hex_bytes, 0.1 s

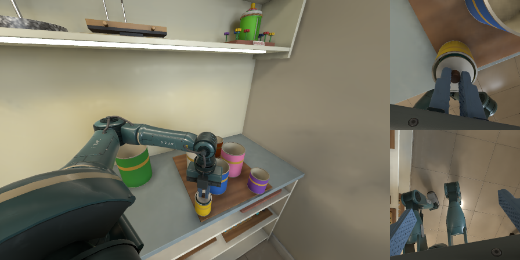R 374 208 23, 0 100 0, 76 0 -65, 110. L 31 417 314, 0 100 0, 97 0 -24, 12. Base. Head 41 27. Camera 510, 0 45 89, 100 0 0

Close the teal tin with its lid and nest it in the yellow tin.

8008008008008008000008007FF837800800800FF0800800800800800
